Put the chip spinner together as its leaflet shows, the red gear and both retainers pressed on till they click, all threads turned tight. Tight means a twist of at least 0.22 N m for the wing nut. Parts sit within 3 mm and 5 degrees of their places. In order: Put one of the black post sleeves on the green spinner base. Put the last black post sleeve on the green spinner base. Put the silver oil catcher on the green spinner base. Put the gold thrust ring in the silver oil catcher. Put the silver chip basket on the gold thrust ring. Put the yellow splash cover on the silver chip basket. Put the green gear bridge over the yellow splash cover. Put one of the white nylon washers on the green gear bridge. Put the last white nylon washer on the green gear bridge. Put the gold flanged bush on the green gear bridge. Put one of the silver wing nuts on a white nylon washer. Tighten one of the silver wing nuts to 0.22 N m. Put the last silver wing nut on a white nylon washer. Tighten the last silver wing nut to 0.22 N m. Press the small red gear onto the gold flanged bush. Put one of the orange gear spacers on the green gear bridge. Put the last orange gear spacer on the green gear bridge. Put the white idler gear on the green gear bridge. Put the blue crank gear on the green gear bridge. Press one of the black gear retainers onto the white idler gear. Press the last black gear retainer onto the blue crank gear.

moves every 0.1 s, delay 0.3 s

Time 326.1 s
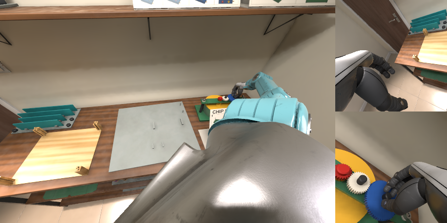C547 R624631407500600500505500600013t514533624i524562625m506561625e596568320 L363560219500600500589500455060t515491625i523416626m507415626e397553149 E451548

Rt501499501
Rm501501501
R500494500
R500482500
R497470496t500494500i499505500m500506500
R492462489t500489500i499511500m500511500e523487474
R488458481t500484500i500515500m500516500e522494467
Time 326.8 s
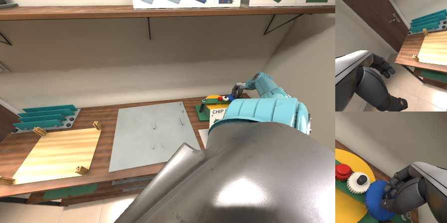C547 R625629407500600500505500600015t515532625i524562625m507562626e597567318 L363560219500600500589500455060t515491625i523416626m507415626e397553149 E451548

R484457476t500482500i500518500m500517500e515505468
R484459474t500481500i500518500m500518500e506516473
R485463475e502516480
R487470479e502509486
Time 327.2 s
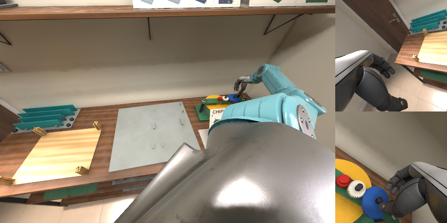C547 R621613402501600500505500600039t515520625i524574625m507574626e605566306 L363561219500600500589500455060t515491625i523416626m507415626e397553149 E451548

R489477484
R493485490
hold
R499499499
